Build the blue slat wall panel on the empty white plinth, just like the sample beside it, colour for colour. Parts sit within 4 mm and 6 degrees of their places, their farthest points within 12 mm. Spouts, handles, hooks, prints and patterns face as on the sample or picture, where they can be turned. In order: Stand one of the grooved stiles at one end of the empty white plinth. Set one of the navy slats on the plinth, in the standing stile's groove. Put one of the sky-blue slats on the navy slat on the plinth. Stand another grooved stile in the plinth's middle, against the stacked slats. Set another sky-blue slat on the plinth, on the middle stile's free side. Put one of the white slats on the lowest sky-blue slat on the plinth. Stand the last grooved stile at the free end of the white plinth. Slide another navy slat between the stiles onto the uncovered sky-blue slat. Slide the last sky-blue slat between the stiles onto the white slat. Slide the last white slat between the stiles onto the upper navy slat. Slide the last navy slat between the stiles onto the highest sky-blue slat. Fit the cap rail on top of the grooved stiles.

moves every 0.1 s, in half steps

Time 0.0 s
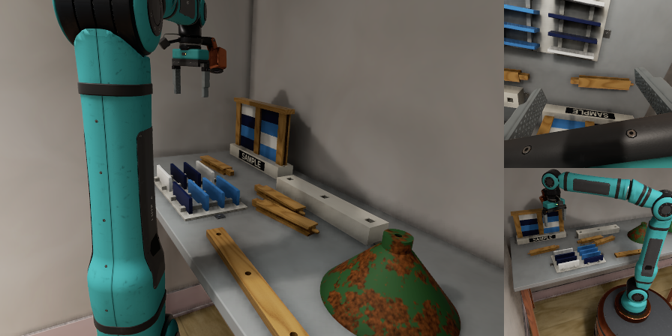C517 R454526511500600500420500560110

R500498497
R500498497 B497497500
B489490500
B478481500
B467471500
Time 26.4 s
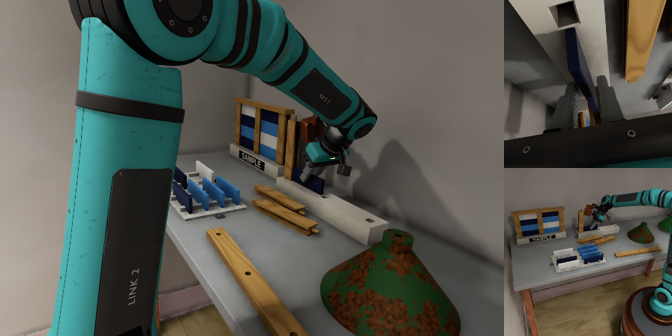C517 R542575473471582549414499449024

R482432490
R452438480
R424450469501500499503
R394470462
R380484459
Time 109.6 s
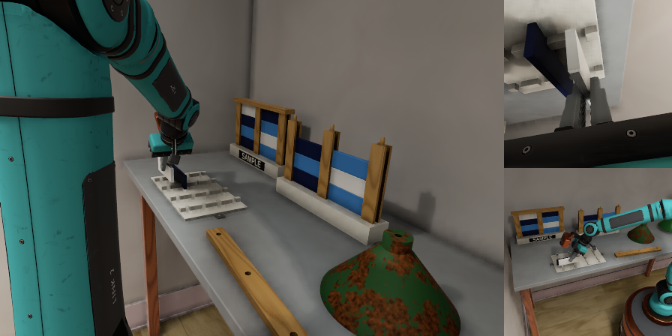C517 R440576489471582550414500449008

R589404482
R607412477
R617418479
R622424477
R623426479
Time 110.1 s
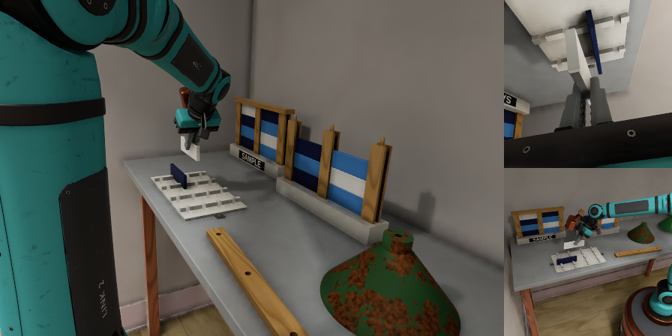C517 R460559485471581550414500449008

R624428477
R627432477
R627434477
R627436477
R627436477
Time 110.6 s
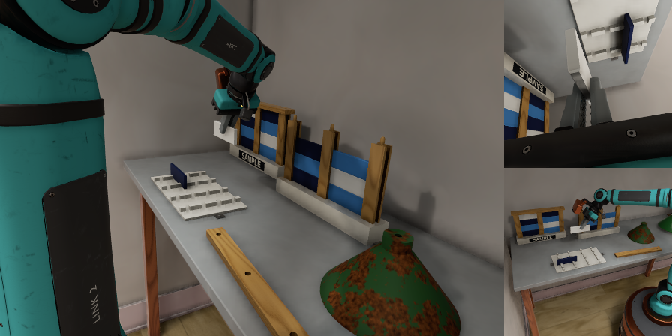C517 R485546481471581550414500449008

R629436479
R629438479
R629440479
R629440479
R631442479
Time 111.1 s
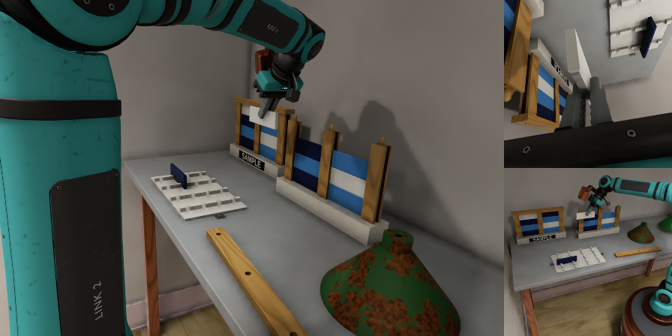C517 R511533477471581550414500449008

R633446480
R630450480
R620464481
R602478483
R571502489
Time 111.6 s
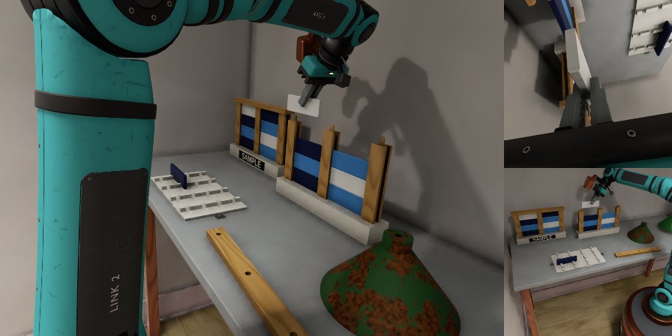C517 R537525473471581550414500449008

R538516493
R514520497
hold
hold
hold
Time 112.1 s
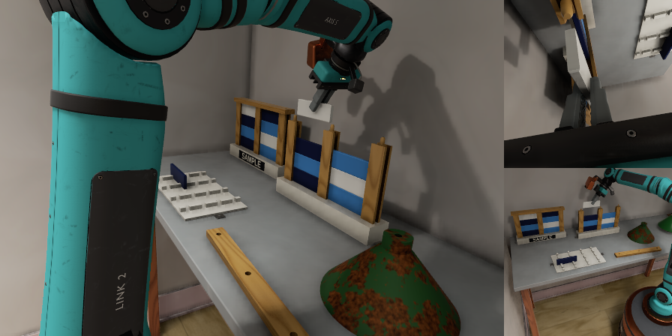C517 R542528473471582550414500449008

hold
hold
hold
R497498500
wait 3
R497498497
hold
hold
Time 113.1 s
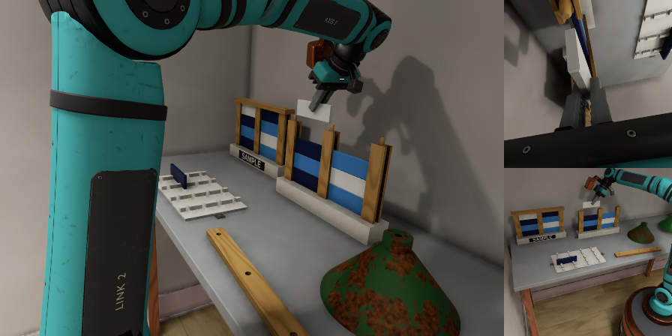C517 R541528473471582550414500449008

R499508499
R500518500
R500526500
R500530500
R499534499
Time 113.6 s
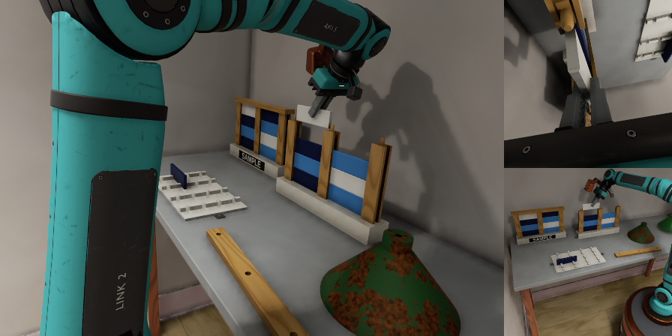C517 R542532473471582550414500449008

R499538499
R499546499
R499552499
R499548499
R499538499
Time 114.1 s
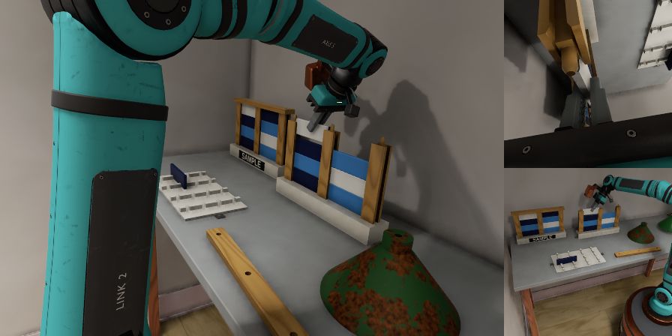C517 R542542473471581550414500449008

R499522499
hold
hold
hold
R499502499500502500516
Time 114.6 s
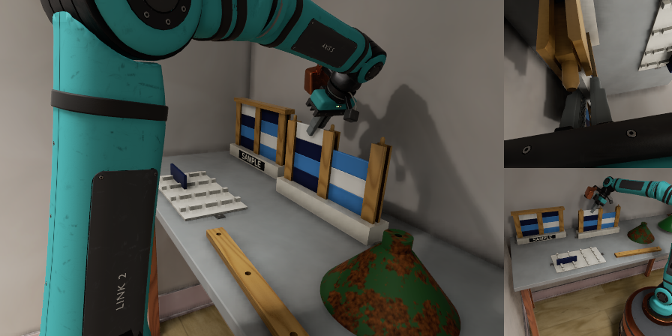C517 R542544473471581550414501449009

hold
hold
R500496497500500500500
hold
hold
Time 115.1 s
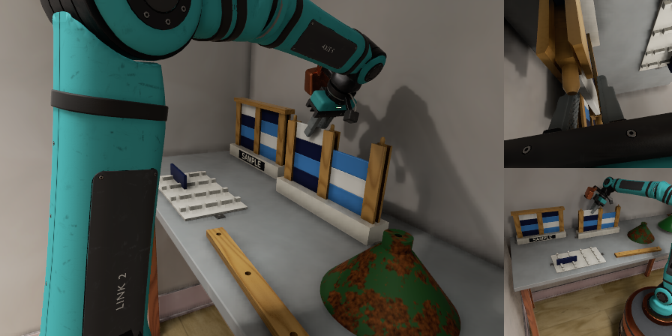C517 R542544473471581550413500450024

R499498499
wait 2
R499478499
R496460499
R492444500
R480442500
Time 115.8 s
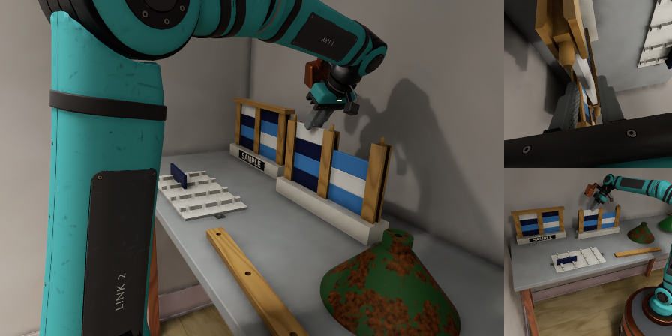C517 R541539473471582550414500450024

R452460506
R421482511500500500503
R391508516
R376526517
R371538516
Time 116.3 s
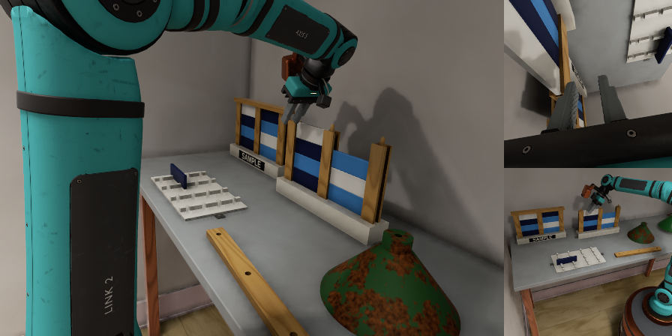C517 R524538476471582550413500450027

R371546516
R371548516
R371552516
R371552516
R374554516
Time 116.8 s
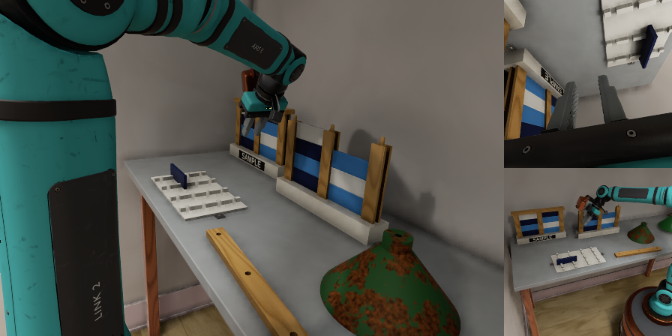C517 R498548480472582550413501450027

R374556516
R374556516
R374558516
R376558517
R378560517
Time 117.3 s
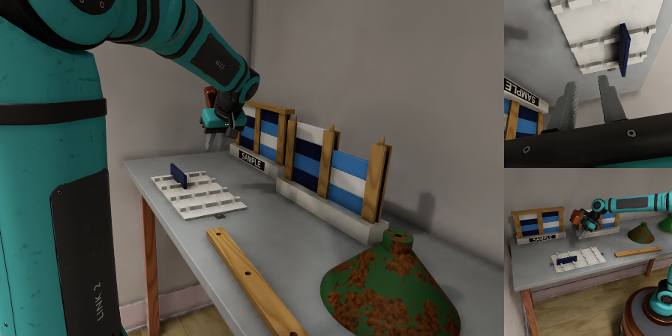C517 R473560483472582550413501450027

R378562517
R384564520
R393564523500498500500
R419560524
R449548523
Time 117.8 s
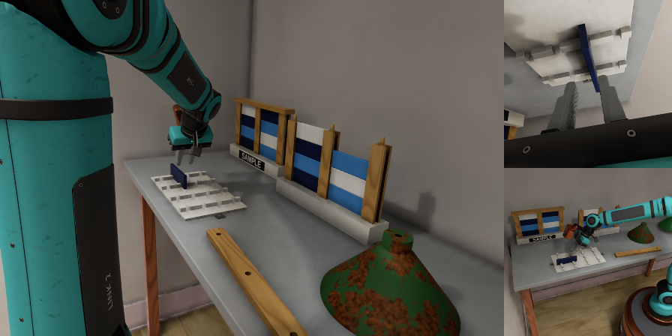C517 R452574488472582550414501449027

R475528514
hold
R497502500
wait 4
R503498497
hold
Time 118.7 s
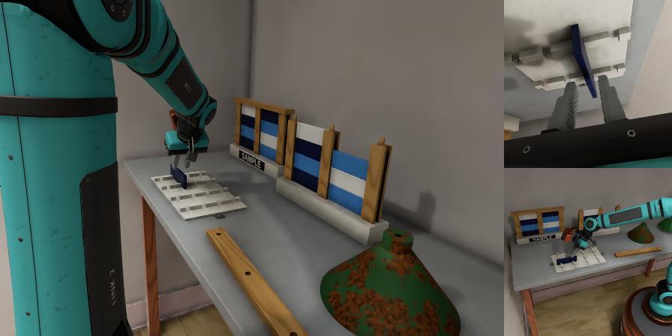C517 R450577490471582550414501449027

hold
hold
R500496497
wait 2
R496508504
R492520511
R487532518
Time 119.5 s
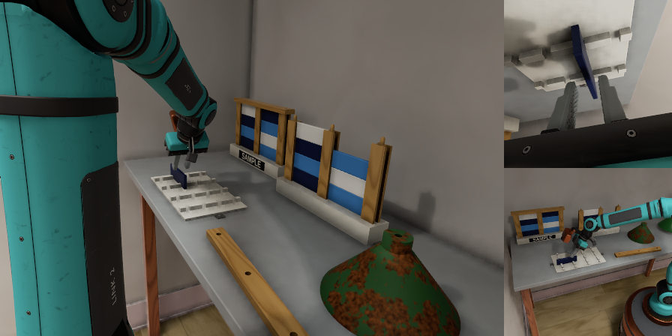C517 R449578490471582550414501449027

R487538521
R487534518
R490528516
R493514510
hold
